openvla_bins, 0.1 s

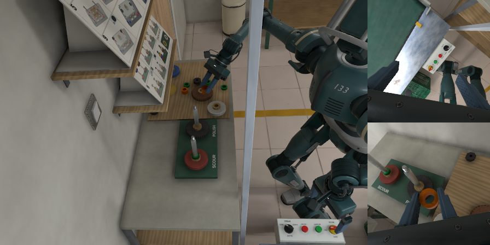R 95 -152 1345, -50 80 33, -53 -58 62, 33. L 423 264 908, 12 67 74, -31 -68 67, 110. Base. Camera 1906, -12 -67 -74

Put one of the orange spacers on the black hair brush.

119 136 115 128 129 129 1 128 128 128 128 128 128 255 128 128 128
